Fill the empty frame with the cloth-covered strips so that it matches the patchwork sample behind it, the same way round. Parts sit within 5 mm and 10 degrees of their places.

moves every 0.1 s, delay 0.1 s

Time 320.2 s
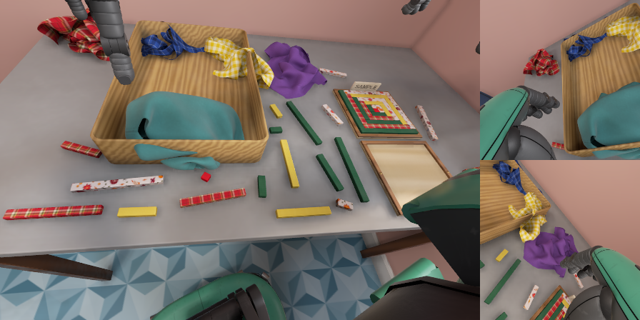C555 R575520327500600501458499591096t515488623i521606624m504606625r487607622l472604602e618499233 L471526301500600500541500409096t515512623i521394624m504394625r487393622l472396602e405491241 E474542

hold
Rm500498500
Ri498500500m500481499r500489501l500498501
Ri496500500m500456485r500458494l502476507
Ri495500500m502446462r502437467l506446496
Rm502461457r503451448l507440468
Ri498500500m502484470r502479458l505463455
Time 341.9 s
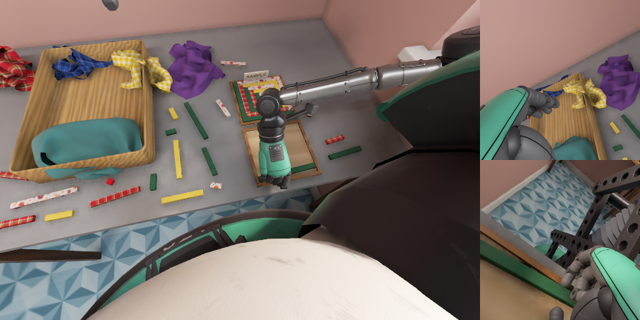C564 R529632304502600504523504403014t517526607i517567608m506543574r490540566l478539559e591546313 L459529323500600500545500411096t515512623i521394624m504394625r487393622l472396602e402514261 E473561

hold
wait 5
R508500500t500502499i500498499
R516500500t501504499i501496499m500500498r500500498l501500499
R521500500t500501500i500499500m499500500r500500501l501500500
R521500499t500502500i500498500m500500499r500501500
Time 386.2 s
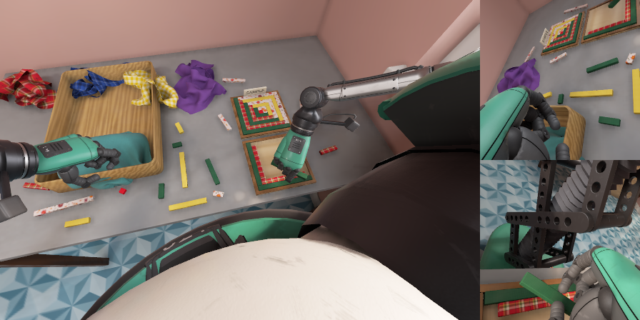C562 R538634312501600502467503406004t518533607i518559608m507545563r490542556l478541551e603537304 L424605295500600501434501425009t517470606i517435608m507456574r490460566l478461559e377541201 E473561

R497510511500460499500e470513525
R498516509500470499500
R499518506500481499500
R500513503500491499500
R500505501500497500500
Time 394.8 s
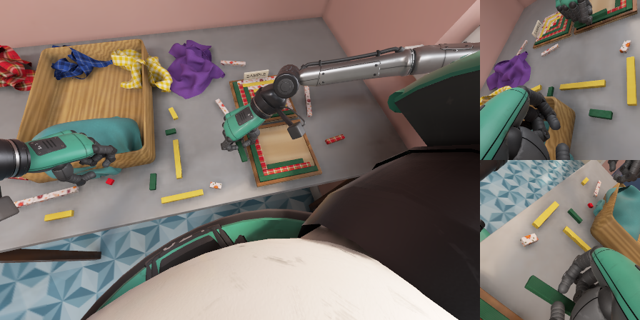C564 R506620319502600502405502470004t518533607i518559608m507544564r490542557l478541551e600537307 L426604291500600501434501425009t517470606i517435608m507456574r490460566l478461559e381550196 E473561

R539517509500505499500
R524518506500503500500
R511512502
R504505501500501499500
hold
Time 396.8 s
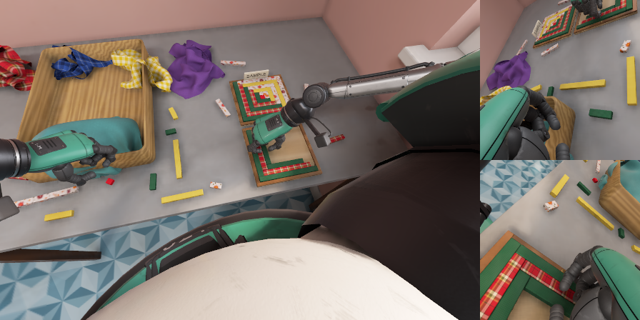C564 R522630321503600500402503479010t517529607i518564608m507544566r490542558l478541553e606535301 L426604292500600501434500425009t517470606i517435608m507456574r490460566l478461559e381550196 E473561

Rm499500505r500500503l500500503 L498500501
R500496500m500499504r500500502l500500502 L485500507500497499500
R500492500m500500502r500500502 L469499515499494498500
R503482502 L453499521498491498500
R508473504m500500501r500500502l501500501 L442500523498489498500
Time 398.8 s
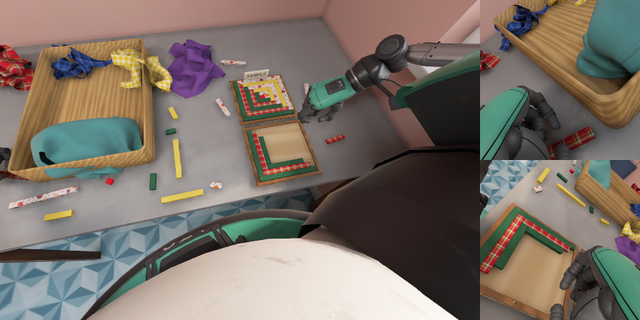C564 R555612335500600500401500489010t517529606i517565608m506543574r490540566l479539559e617523281 L348630300519598496489498401009t517470606i517435608m507456574r490460566l478461559e385560216 E473561

hold
L500506500
L500511501
L500511501
L500506501t500498500i500503500
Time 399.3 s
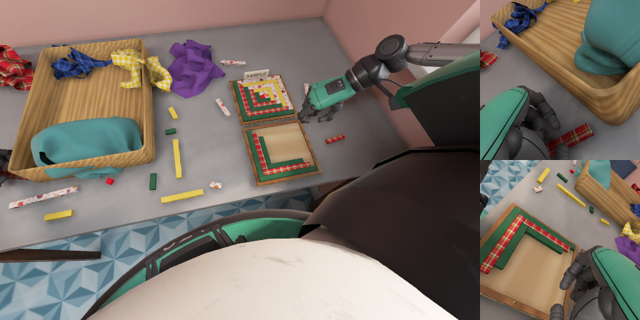C564 R555612335500600500401500489010t517529606i517565608m506543574r490540566l479539559e617523281 L348632300518598496489498401009t517470606i517435608m507456574r490460566l478461559e386561217 E473561

L500504500t500495500i501506500
hold
Li501506500
Lt500502500i500502499
Lt500499498i500504497m500500499r500500499
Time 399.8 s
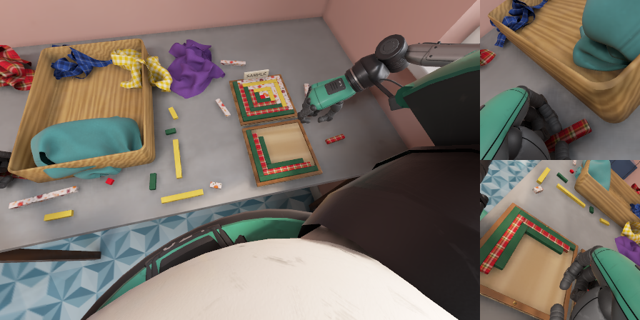C564 R555612335500600500401500489010t517529606i517565608m506543574r490540566l479539559e617523281 L348634300518598497489499401003t517467607i518440609m507456574r490460566l478461559e386562218 E473561

Lt501496497i501505496m500500497r500500497l501499498
Lt501494497l501499497
Lt500493497i501507497m500500497r500500497
Lm500500497r500500497l501500498
L500497500m500500497r500500497l500500498
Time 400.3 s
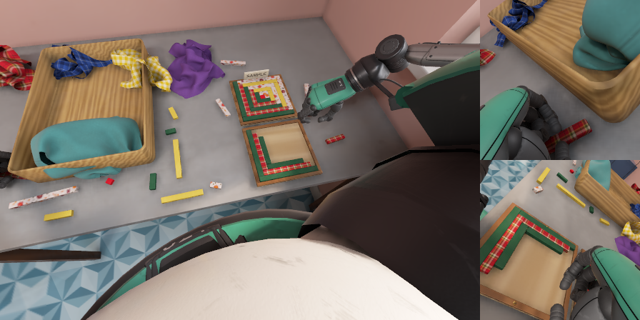C564 R555612335500600500401500489010t517529606i517565608m506543574r490540566l479539559e617523281 L348634300518598496489498401004t518467606i518441608m507456571r490460563l479460557e386562218 E473561

L500491500m500500497r500500497l500500498
L500479500
L500469500m500500497r500499497l500499498
L500467500
L500472500t501493496m500500497l500499498e493487492
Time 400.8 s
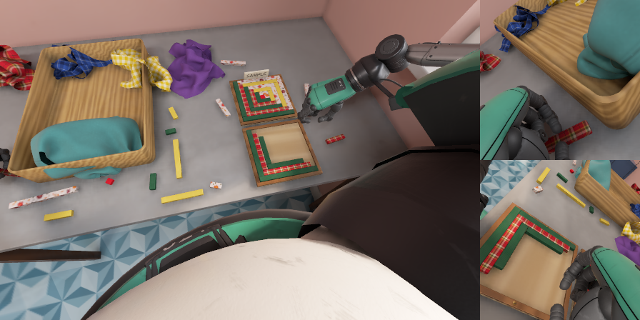C564 R555612335500600500401500489010t517529606i517565608m506543574r490540566l479539559e617523281 L348627300518598497489498401004t517467607i518441608m507456566r490460559l479460553e385559215 E473561

L500483500m500499498r500499499
L500493500
hold
Lr499499499l500499499
L500499500
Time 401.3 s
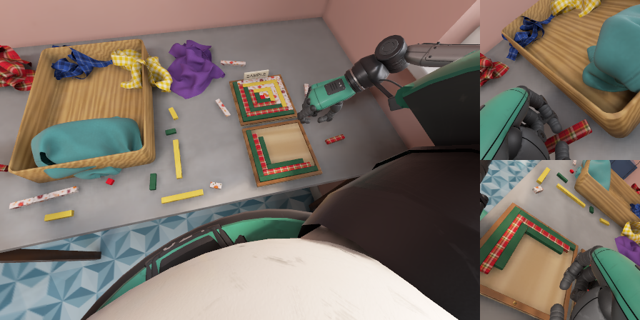C564 R555613335500600500401500489010t517529606i517565608m506543574r490540566l479539559e617523281 L348620300518598496489498401004t518467607i518441608m507455563r490458557l478459551e383556212 E473561

R501503500 L500498500
R501507500e498501503 Le497504498
R500513500e497504505 Le495508496
R500517499499500500500e497509505 Le494512494
R500516500e497510503 Le494511494
R500517500e497511503 Le494512495
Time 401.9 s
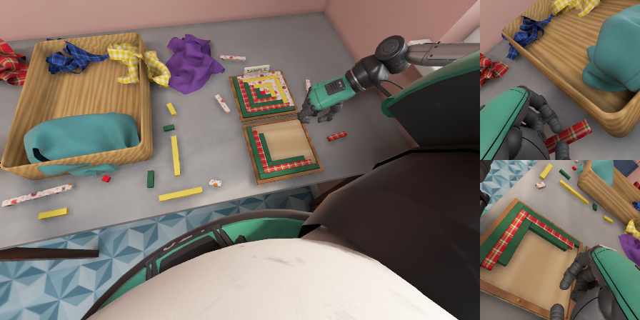C565 R555613334500600500401500489010t517529606i517565608m506543574r490540566l479539559e617520281 L349615299518598496489498401004t518467607i518441608m507455563r490458556l478458551e382554209 E473561

R500515500e497510503 Le494511496
R500512500e498508502 L500500500e495509497
R500508501e498504501 Le497506499
hold
hold
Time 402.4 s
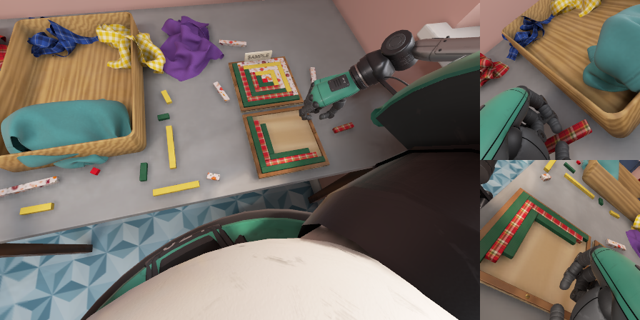C566 R557612331500600500401500489010t517529606i517565608m506543574r490540566l479539559e617516280 L350606296518598496489498401004t518467607i518441608m507455563r490458556l478458551e381550204 E473561

hold
L504485500
L510468500
L522454502500499500500
L537452503
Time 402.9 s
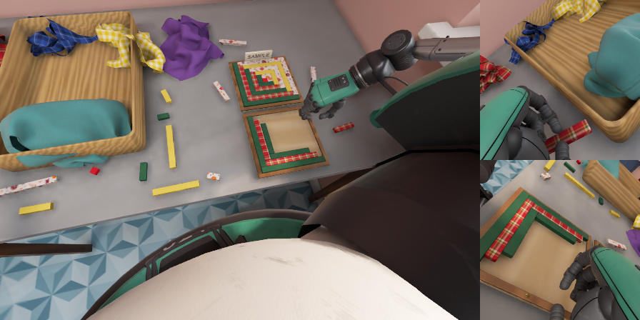C566 R557612331500600500401500489010t517529606i517565608m506543574r490540566l479539559e617516280 L352600296518598497489498401004t518467607i518441608m507455563r490458556l478458551e380548202 E473561

L550458504499498499500
L558468504499497499500
L563481505500497499500
L566490506500497500500
L567496506500497499500
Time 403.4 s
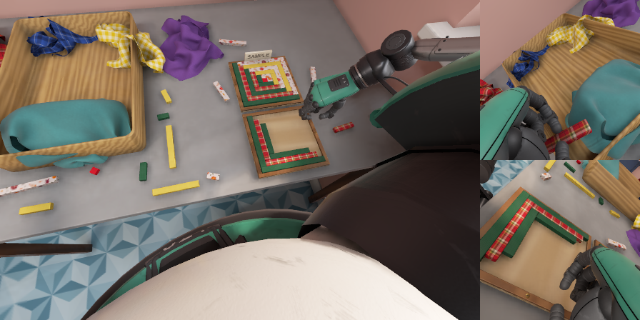C566 R557612331500600500401500489010t517529606i517565608m506543574r490540566l479539559e617516280 L377581298518598497493498400004t518467607i518441608m507455563r490458556l478458551e379540193 E473561

L568498506500497499500
L568500506500497499500e499507510
L568500506500497499500
L567500506500497499500
R500499500 L567499506500497499500
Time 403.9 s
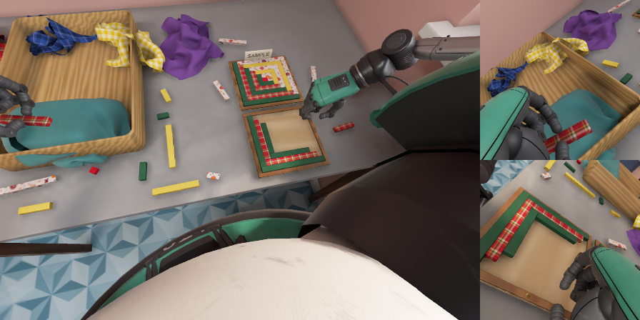C567 R557611331500600500401500489010t517529606i517565608m506543574r490540566l479539559e617515280 L412580301519598497499498400004t518467607i518441608m507455563r490458556l478458551e379542196 E473561

L567500506500497499500
L568499506500497500500
L568500506500496500500
L568500506500496500500
L568500505500497500500e528520557
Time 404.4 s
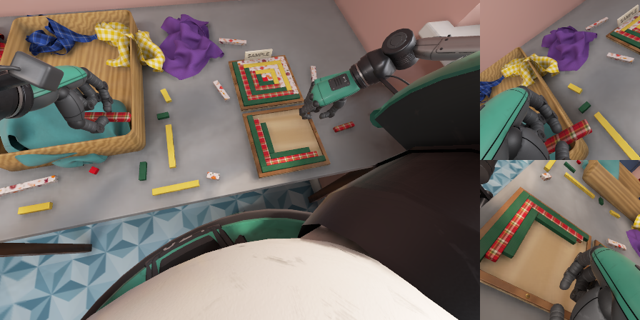C567 R557611331500600500401500489010t517529606i517565608m506543574r490540566l479539559e617515280 L446580304519598498505497400004t518467607i518441608m507455563r490458556l478458551e384556217 E473561

L568499505500497500500e533516558
L567499506500497500500
L567500506500497500500
L568500505501497500500
L568501505501497500500
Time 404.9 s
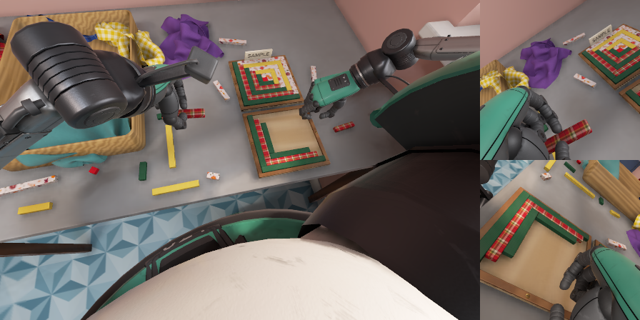C567 R557611331500600500401500489010t517529606i517565608m506543574r490540566l479539559e617515280 L481580306519598499510497401004t518467607i518441608m507455563r490458556l478458551e403564246 E473561

L567504505500497500500e556501538
L566509505500497499500e556499531
L565517505500497499500e550491527
L562525505501497499500e543478527
L556534505501497500500e539479521
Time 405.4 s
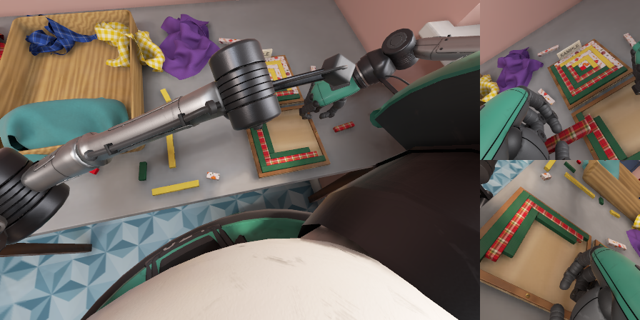C567 R557611331500600500401500489010t517529606i517565608m506543574r490540566l479539559e617515280 L515584309519598500516497401004t518467607i518441608m507455563r490458556l478458551e431564265 E473561

L549542504
L538549503500499499500e536522491
L527551502500499499500e530536479
L515545500500499499500e520535476
L507533499e511526480
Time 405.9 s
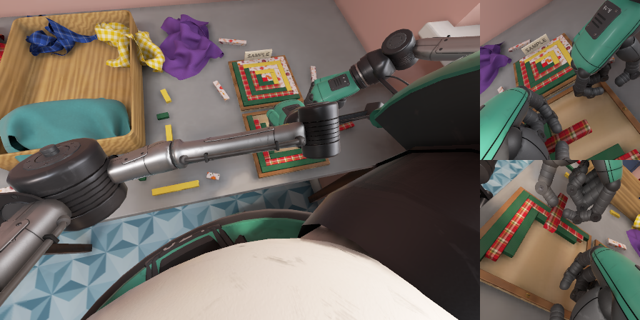C567 R557611331500600500401500489010t517529606i517565608m506543574r490540566l479539559e617515280 L538605311519598501520498402004t518467607i518441608m507455563r490458556l478458551e450567266 E473561

L501519499e503515488
L499508500
hold
hold
L499505499
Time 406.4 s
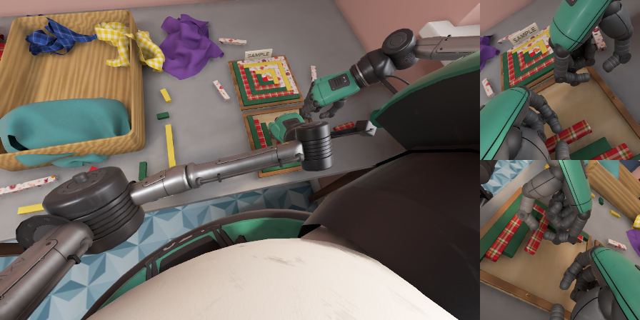C567 R557611331500600500401500489010t517529606i517565608m506543574r490540566l479539559e617515280 L540614311519598502520498402004t518467607i518441608m507455563r490458556l478458551e453573261 E473561

L499509499e501508492
L499510499e502510490
L499507499e502509491
L498504496e500509492
L497501493t500495498i501505498e498509492
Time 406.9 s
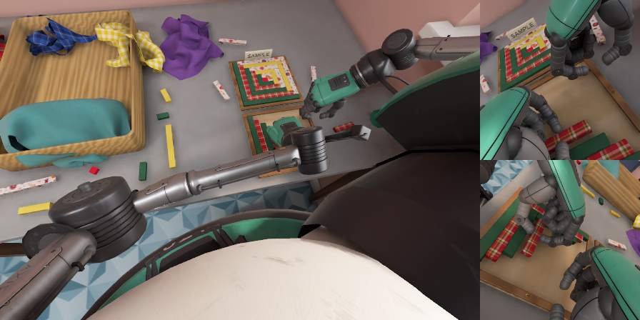C566 R557611331500600500401500489010t517529606i517565608m506543574r490540566l479539559e617515280 L539617311519598502520498402004t518467607i518441608m507455563r490458556l478458551e453577258 E473561

L497499494t500498499i500502499e498506494
Lt500501500i500499500
Lt500502500
L500499500t500503501i500498500
Lt500503500i499495500m500501504r500502502l500501501
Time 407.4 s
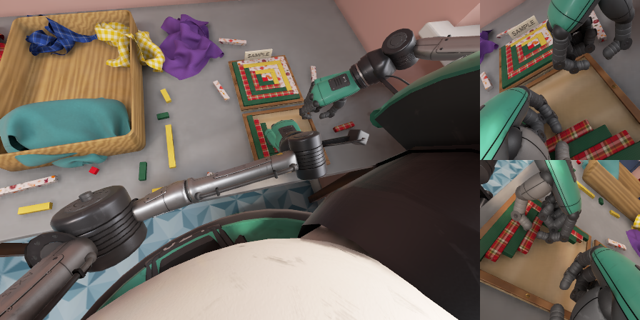C567 R557611331500600500401500489010t517529606i517565608m506543574r490540566l479539559e617515280 L538617309520598502520498402005t518468606i518440608m507455563r490458556l478458551e453579255 E473561

Lt500501500m500500506r500502506l501502505
Li500498499m500500506l500501504
Lm500500506l501502504
Lm500501505r500500502l501502503
L500497500r500500502l501501503
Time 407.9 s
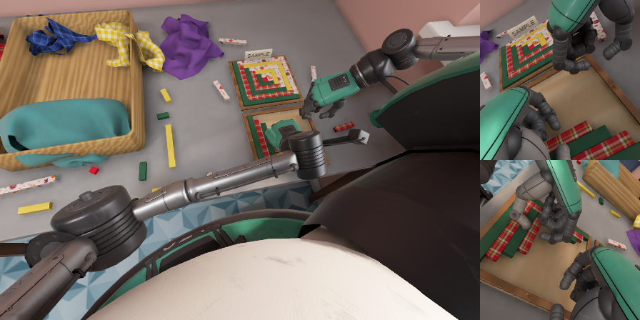C567 R557611331500600500401500489010t517529606i517565608m506543574r490540566l479539559e617515280 L539617309520598502520498402009t518470607i518436608m507456570r490460562l478460555e453579256 E473561

L500491500r500500502
L498478500r500500502
L496464500r500500502l500500501
L489450500500499500500l500500501e494485515
L481442500500498501500m499500501e484470527
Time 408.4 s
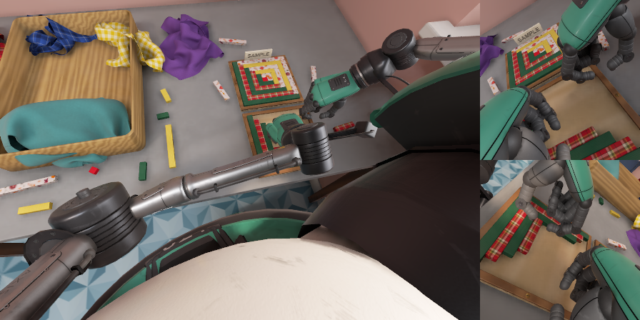C567 R557611331500600500401500489010t517529606i517565608m506543574r490540566l479539559e617515280 L538609309520598502520498402009t518470607i518436608m507457574r490460565l479461558e453578257 E473561

L471440500500498502500e473456534
L464442500499498502500e465448533
L457447499499497502500e459443526
L452452499499497503500e454440518
L447457499499497503500e449438508
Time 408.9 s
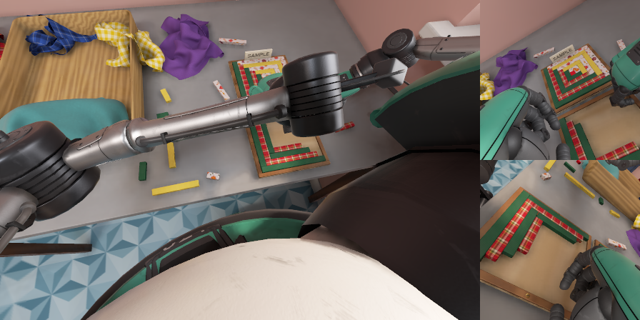C567 R557611331500600500401500489010t517529606i517565608m506543574r490540566l479539559e617515280 L523581309518598503524499403009t518470607i518436608m506457574r490460566l478461559e438557271 E473561

L443463499498497503500e446437498
L439468499498496503500e444436487
L437473499499496503500e445446476
L435478499499495503500e449467468
L433483499498495503500e451486462
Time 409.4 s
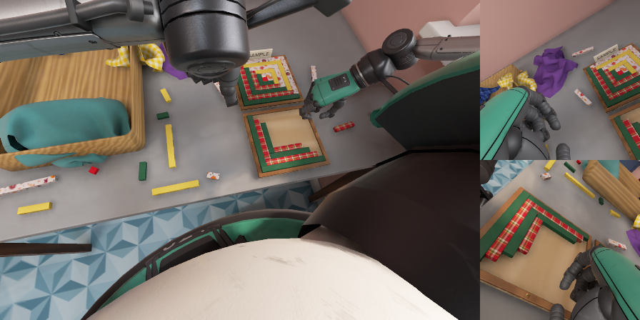C567 R557611331500600500401500489010t517529606i517565608m506543574r490540566l479539559e617515280 L494563308512599503530499404009t518470607i518436608m506457574r490460566l478461559e411526268 E473561

L432489499498496504500e456496459
L432493499499496504500e459499455
L432497499499495504500e464501453
L432499499499495503500e468503450
L433500499498496503500e473503450
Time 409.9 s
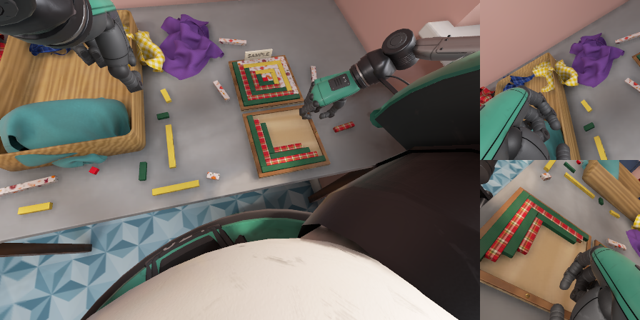C567 R557611331500600500401500489010t517529606i517565608m506543574r490540566l479539559e617515280 L459558308507600502537500407009t518470607i518436608m506457574r490460566l478461559e389523246 E473561

L433500499499496504500e479505452
L436500499499496504500e484506456
L441500499499496503500
L453500499499496502500
L467500499499497502500
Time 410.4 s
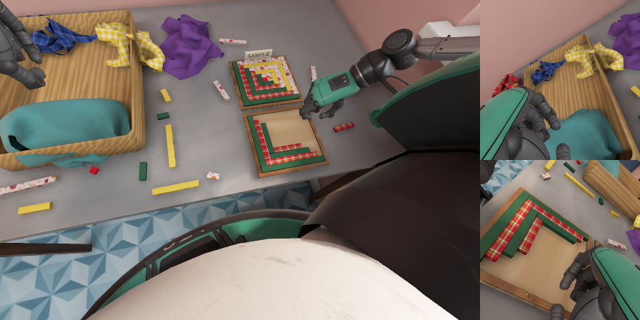C566 R557611331500600500401500489010t517529606i517565608m506543574r490540566l479539559e617515280 L426558308502600500543500410009t518470607i518436608m506457574r490460566l478461559e379526223 E473561

L483500499
L494499500
hold
hold
hold
